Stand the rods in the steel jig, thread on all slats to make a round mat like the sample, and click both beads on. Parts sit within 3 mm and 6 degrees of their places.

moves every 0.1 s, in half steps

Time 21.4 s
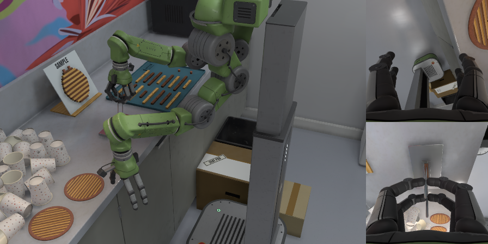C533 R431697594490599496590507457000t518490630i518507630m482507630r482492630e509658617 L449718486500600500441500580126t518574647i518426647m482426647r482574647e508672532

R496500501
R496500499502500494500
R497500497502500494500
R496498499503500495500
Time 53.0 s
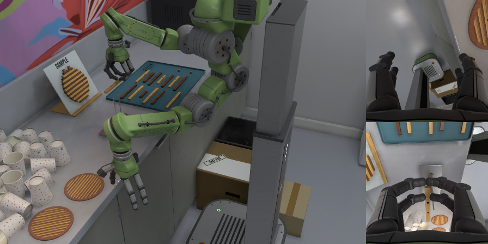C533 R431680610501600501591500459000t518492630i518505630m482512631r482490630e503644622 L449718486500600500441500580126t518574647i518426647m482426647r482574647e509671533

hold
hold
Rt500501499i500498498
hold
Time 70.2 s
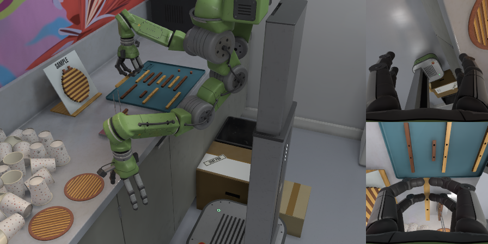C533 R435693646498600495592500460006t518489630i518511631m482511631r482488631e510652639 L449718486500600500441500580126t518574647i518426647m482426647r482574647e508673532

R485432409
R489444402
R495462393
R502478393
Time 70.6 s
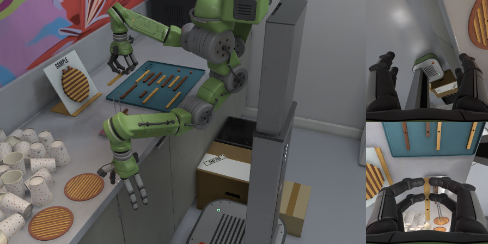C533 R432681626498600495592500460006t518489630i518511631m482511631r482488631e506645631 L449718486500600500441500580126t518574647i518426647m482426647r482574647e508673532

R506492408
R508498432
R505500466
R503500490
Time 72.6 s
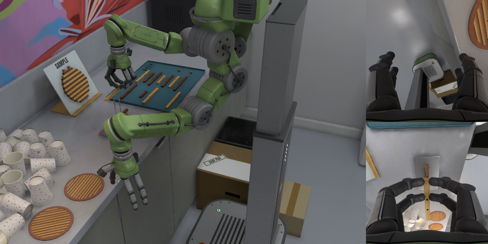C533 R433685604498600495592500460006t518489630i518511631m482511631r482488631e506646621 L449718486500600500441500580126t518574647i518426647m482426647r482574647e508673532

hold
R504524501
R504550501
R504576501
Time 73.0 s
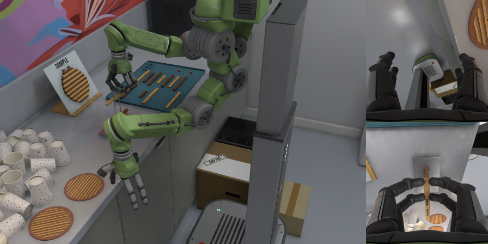C533 R433692603498600495592500460006t518489630i518511631m482511631r482488631e507649622 L449718486500600500441500580126t518574647i518426647m482426647r482574647e508673532

R504586501
R504590501
R501580502
R503558503
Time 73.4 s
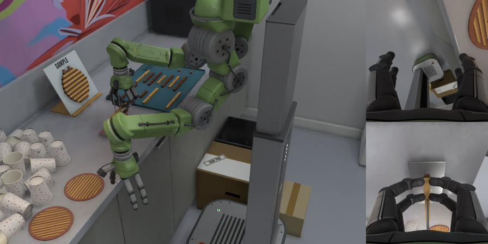C533 R433710604498600495592499460006t518489630i518511631m482511631r482488631e508660622 L449718486500600500441500580126t518574647i518426647m482426647r482574647e508673532

R504536501t500508495i500486492m500485491r500515491
R504516501t500503498i500495497m500495497r500505497
Rt500499500i500501500m500501500r500499500
Rt500498500
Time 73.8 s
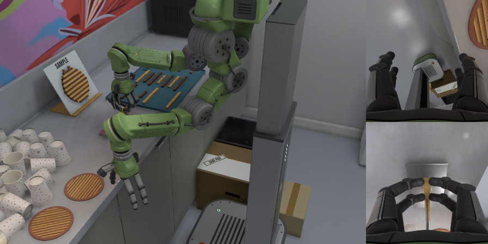C533 R433713604498600495592500460007t518488630i518511630m482511631r482488631e509662622 L449718486500600500441500580126t518574647i518426647m482426647r482574647e508673532

Rt500497500i500503500m500502500r500498500
R502498501t500497500i500503500m500503500r500497500
Rt500496500i500505500m500505500r500495500
Rm500505500
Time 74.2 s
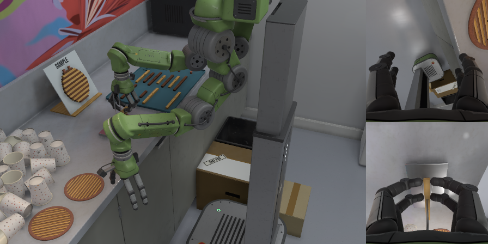C533 R433713604498600495592500460015t518484630i518515630m482515631r482485631e509662622 L449718486500600500441500580126t518574647i518426647m482426647r482574647e508673532

hold
Rr500499500
hold
hold
R512490524
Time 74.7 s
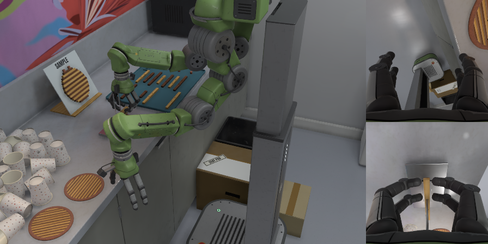C533 R433713604498600495592500460018t518483630i518517631m482517631r482483631e509662622 L449718486500600500441500580126t518574647i518426647m482426647r482574647e508673532

R520482549
R519484575
R515492593
R508504603
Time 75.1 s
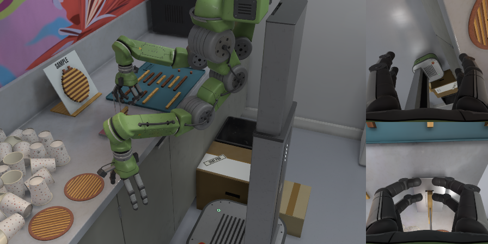C533 R436711617497600495592500460018t518483630i518517631m482517631r482483631e513663628 L449718486500600500441500580126t518574647i518426647m482426647r482574647e508673532

R500510608502500499500
R498514609
R496512609
R498512609502500499500
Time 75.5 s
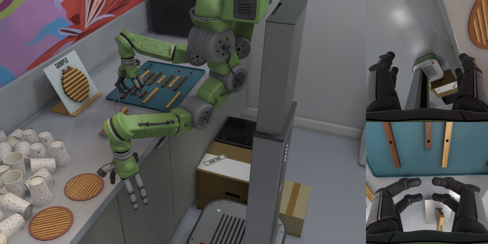C533 R435713639498600495592500460018t518483630i518517631m482517631r482483631e513663636 L449718486500600500441500580126t518574647i518426647m482426647r482574647e508673532

R498512609
R500512610
R498514609504500501500
R497518605
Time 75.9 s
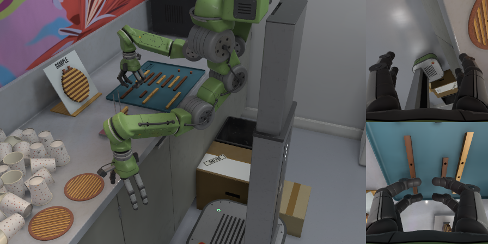C533 R435716662499600496592499460018t518483630i518517631m482517631r482483631e510662645 L449718486500600500441500580126t518574647i518426647m482426647r482574647e508673532

R499524599
R498530576
R501530552
R502520525
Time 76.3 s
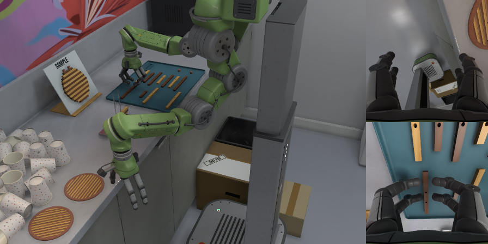C533 R434722678499600497592499460018t518483630i518517631m482517631r482483631e507661653 L449718486500600500441500580126t518574647i518426647m482426647r482574647e508673532

hold
hold
hold
hold
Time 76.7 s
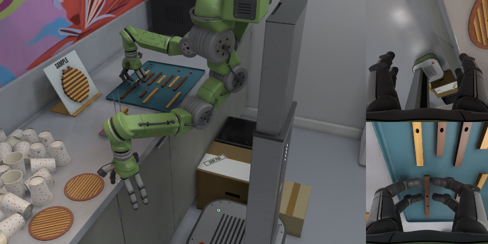C533 R434723679499600497592500460018t518483630i518517631m482517631r482483631e507661653 L449718486500600500441500580126t518574647i518426647m482426647r482574647e508673532

hold
R502506501e498512501
R502514501e498514501
R504518501
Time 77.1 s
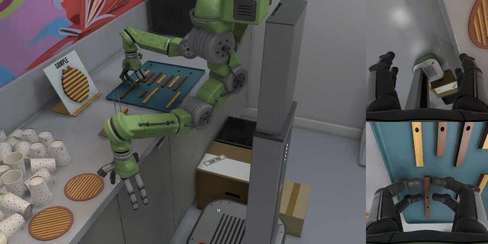C533 R434725679499600497592500460018t518483630i518517631m482517631r482483631e507663653 L449718486500600500441500580126t518574647i518426647m482426647r482574647e508674532

R502514501
R504510501500502500500
hold
R502498501
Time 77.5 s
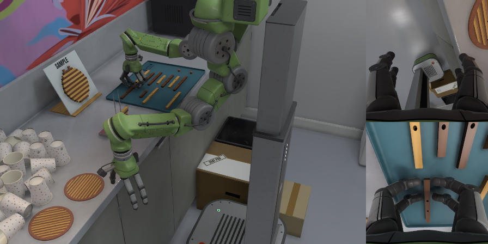C533 R434727679499600497591500459018t518483630i518517631m482517631r482483631e507664653 L449718486500600500441500580126t518574647i518426647m482426647r482574647e508674532

Rt500503501i500497500m500497500r500503500
Rt500505501i500495500m500494500r500505500
Rt500505500
Rt500504500i500495500m500494500r500505500
Rt500503500i500495500m500494500r500505500
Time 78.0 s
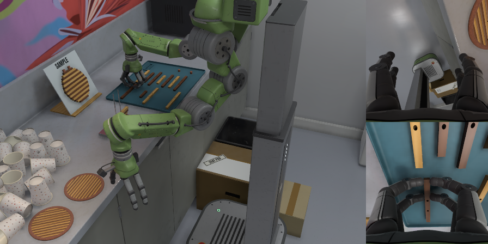C533 R434727679499600497591500459008t518488631i518512631m482512631r482488631e507664653 L449718486500600500441500580126t518574647i518426647m482426647r482574647e508674532

Rt500498500i500498500m500494500r500505500
Rt500501498i500496497m500495497r500504497
Rt500502498i500495497m500494496r500506496
Rt500503498m500494495
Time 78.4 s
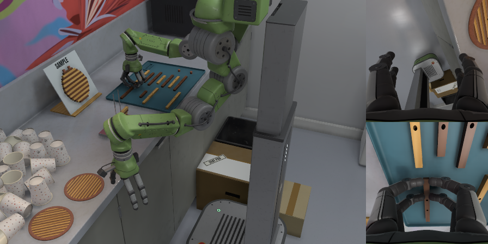C533 R434727679499600497591500459007t518488630i518511630m482510632r482488631e507664653 L449718486500600500441500580126t518574647i518426647m482426647r482574647e508674532

Ri500494497r500507496
Rt500503498m500493495r500508495
Rt500504498i500493496m500492495r500509495
R504496501i500492495m500491494r500510494
R502476499t500505497i500491495m500490494
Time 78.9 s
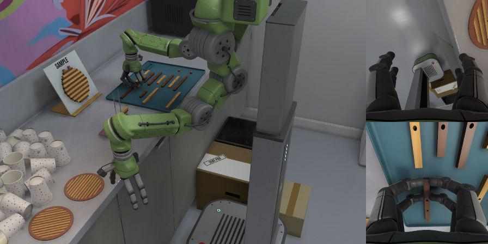C533 R434726679499600497591500459006t518488630i518511630m482511631r482488631e507664653 L449718486500600500441500580126t518574647i518426647m482426647r482574647e508674532

R502450492i500490494m500489493r500511493
R500430467t500506496r500512493
R503424443t500507496i500489493m500488492r500513492
R501424428
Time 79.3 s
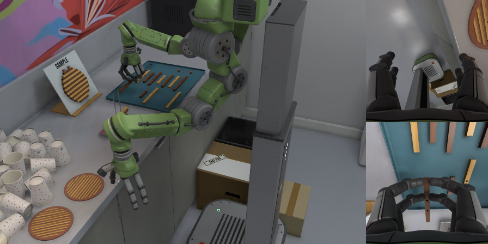C533 R434713672498600498591501459006t518488630i518511630m482511631r482488631e508661650 L449718486500600500441500580126t518574647i518426647m482426647r482574647e508674532

R500426421t500508495i500487492m500486491r500515491
R499428419
R499428417t500509494i500486491m500485490r500516490
R499428419i500485490m500484489r500517489
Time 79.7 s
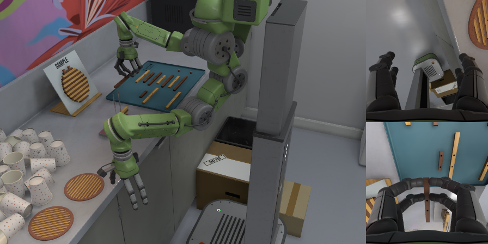C533 R433698655498600498591501459006t518488630i518511630m482511631r482488631e508655643 L449718486500600500441500580126t518574647i518426647m482426647r482574647e508674532

R499428419
R499430417498498499500t500510493i500483489m500483488r500518488
R500436413
R502448407
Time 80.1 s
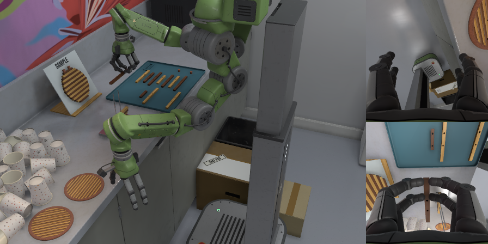C533 R432684637498600497592500460006t518488630i518511630m482511631r482488631e507647636 L449718486500600500441500580126t518574647i518426647m482426647r482574647e508674532

R501462401
R502478397
R501488401
R501498418
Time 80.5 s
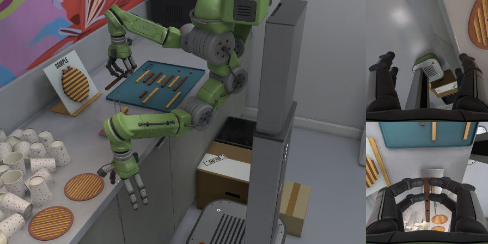C533 R432680616499600498592500460006t518488630i518511630m482511631r482488631e505644627 L449718486500600500441500580126t518574647i518426647m482426647r482574647e508674532

R501500440
R502500469
R503498490
R504498501
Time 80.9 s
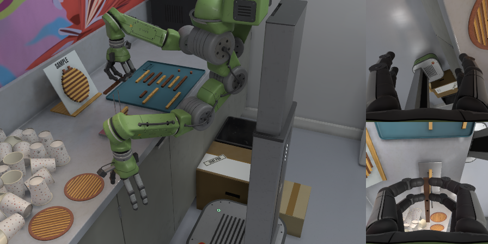C533 R432681610499600497592500460006t518488630i518511630m482511631r482488631e504644623 L449718486500600500441500580126t518574647i518426647m482426647r482574647e508674532

hold
R504500499
R505500489
R508500477e503492490 Le498502499
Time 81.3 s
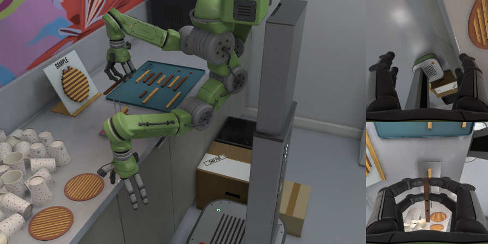C533 R432681609499600497592500460006t518488630i518511630m482511631r482488631e504645623 L449718486500600500441500580126t518574647i518426647m482426647r482574647e508674532

R509502475e503492488
R510504478e503496490
R508508486e502502492
R506508493e499502496
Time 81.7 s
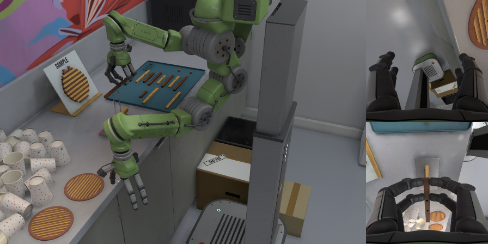C533 R433682604499600497592500460006t518488630i518511630m482511631r482488631e506644621 L449718486500600500441500580126t518574647i518426647m482426647r482574647e508674532

R504512499e499504498
R502512501
R502512501
R504510501
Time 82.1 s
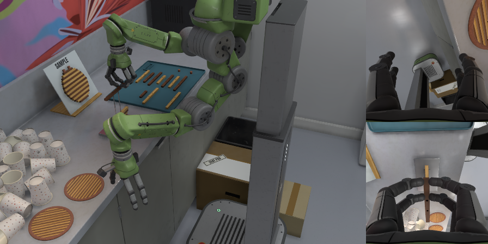C533 R433685604499600497592500460006t518488630i518511630m482511631r482488631e506645621 L449718486500600500441500580126t518574647i518426647m482426647r482574647e508674532

hold
Rt500511492i500483488m500483489r500519488
hold
hold
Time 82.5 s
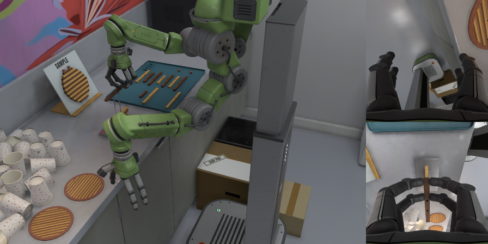C533 R433685604499600497592500460006t518488630i518511630m482511631r482488631e506646621 L449718486500600500441500580126t518574647i518426647m482426647r482574647e508674532

R501522502
R501548502
R504572501
R504580501
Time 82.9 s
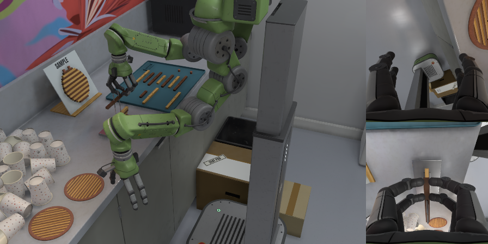C533 R433696604499600497592500460006t518488630i518511630m482511631r482488631e507652621 L449718486500600500441500580126t518574647i518426647m482426647r482574647e508674532

R504580501
R504572501
R502552501
R504534501t500509494i500486491m500486492r500514491
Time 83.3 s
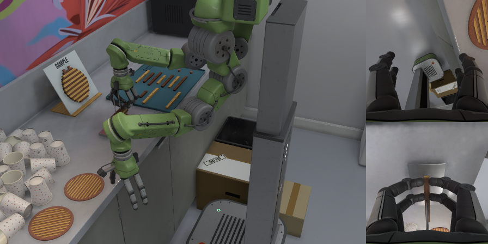C533 R433710604499600497592500460006t518488630i518511630m482511631r482488631e508660622 L449718486500600500441500580126t518574647i518426647m482426647r482574647e508674532

R502516501t500503499i500495498m500495498r500505498
Rt500499500i500501500m500501500r500499500
Rt500498500
Rt500497500i500503500m500503500r500498500
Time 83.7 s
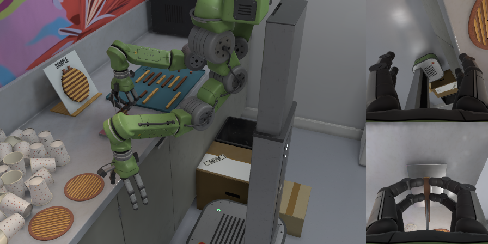C533 R433711604499600497592500460008t518487630i518511630m482511631r482488631e508662622 L449718486500600500441500580126t518574647i518426647m482426647r482574647e508674532

Rt500497500i500503500m500503500r500497500
Rt500497500i500504500m500505500r500495500
Ri500504500m500505500
hold
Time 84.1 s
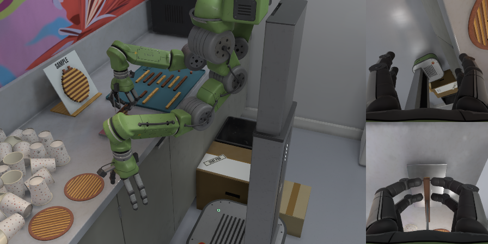C533 R433711604499600497592500460015t518484630i518515630m482516631r482483631e508662622 L449718486500600500441500580126t518574647i518426647m482426647r482574647e508674532

Rm500502500r500499500
R504498501t500499501
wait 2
R512488524
R526482548
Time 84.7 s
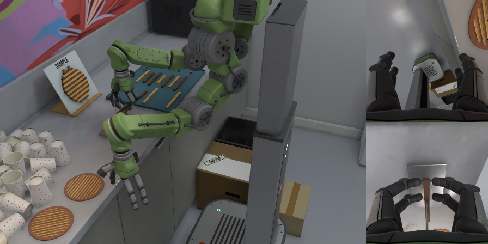C533 R434710606499600497592500460018t518483631i518517630m482517631r482483631e509662622 L449718486500600500441500580126t518574647i518426647m482426647r482574647e508674532

R546486570
R562498579
R574508582502500499500
R579516583
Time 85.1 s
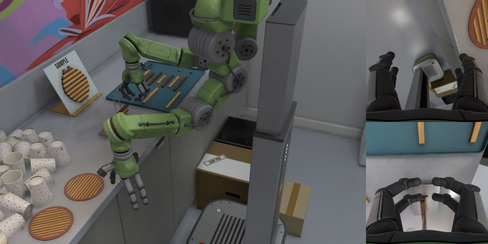C533 R445709621498600497592500460018t518483631i518517630m482517631r482483631e521665629 L449718486500600500441500580126t518574647i518426647m482426647r482574647e508674532

R580518581
R580520581
R580520581503500497500
R580520581
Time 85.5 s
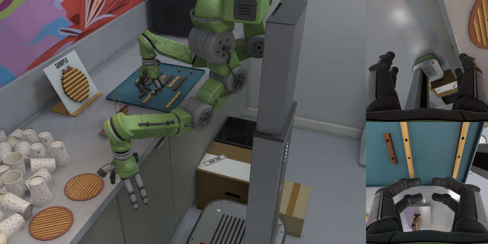C533 R461713637499600498592500460018t518483631i518517630m482517631r482483631e536669634 L449718486500600500441500580126t518574647i518426647m482426647r482574647e508674532

R580520581
R581522577502500499500
R584526564
R585530547
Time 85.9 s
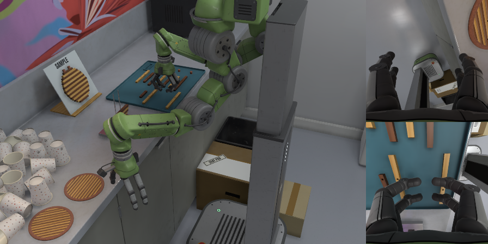C533 R477718652499600499592500460018t518483631i518517630m482517631r482483631e551671635 L449718486500600500441500580126t518574647i518426647m482426647r482574647e508674532

R576530526
R559526512
R534516505
hold
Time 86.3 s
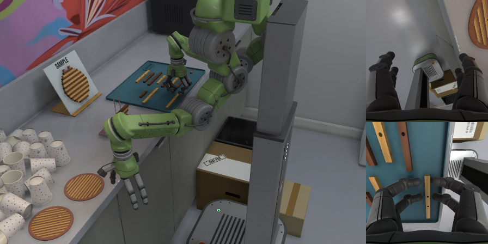C533 R489723656499600499592500460018t518483631i518517630m482517631r482483631e561673632 L449718486500600500441500580126t518574647i518426647m482426647r482574647e508674532

hold
hold
R502500501
hold
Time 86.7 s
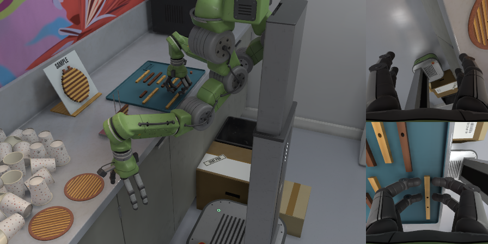C533 R489723656500600499592500460018t518483631i518517630m482517631r482483631e561673632 L449718486500600500441500580126t518574647i518426647m482426647r482574647e508674532

R504504501
R502510501
R502516501
R502518501
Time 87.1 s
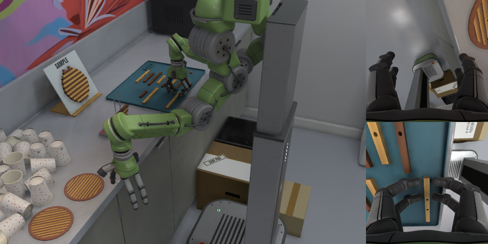C533 R489726656500600499592500460018t518483631i518517630m482517631r482483631e561674632 L449718486500600500441500580126t518574647i518426647m482426647r482574647e508674532

R502514501
hold
hold
Rt500503500i500498501m500497500r500503500
Rt500506500i500495501m500494500r500506500
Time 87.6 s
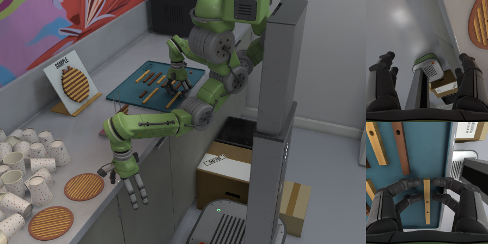C533 R489727656500600499592500460017t518483631i518516630m482517631r482483631e562675632 L449718486500600500441500580126t518574647i518426647m482426647r482574647e508674532

Ri500495500
Rt500504500i500494500m500494500r500506500
Rt500503500i500494500m500494500r500506500
Rt500499499i500499499m500499499r500501499
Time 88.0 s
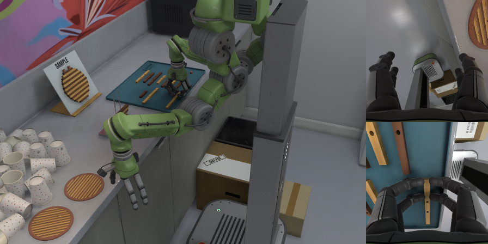C533 R489727656500600499592500460007t518488631i518512632m482512632r482488632e562675632 L449718486500600500441500580126t518574647i518426647m482426647r482574647e508674532

Rt500502498i500494496m500494496r500506496
Ri500495496
Rt500503498i500495497m500494496r500507496
Ri500494496m500493496r500508496
Ri500493495m500492495r500508495
